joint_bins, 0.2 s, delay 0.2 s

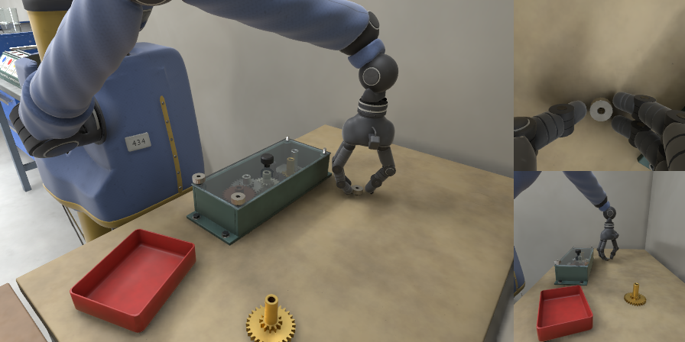R joints 130 -2 -114 91 -64 40 -28, 698 206 848, 0 -1 -100, -85 -52 1, 30, tips 0 -27 177, 15 25 178, -15 26 178. Torso joints 354. Base. Camera 1000 -501 1283, -58 65 -48, 74 67 0

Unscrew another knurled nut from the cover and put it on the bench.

137 131 132 123 119 140 181 53 128 128 128 128 128 128 128 128 128 127 128 128 128
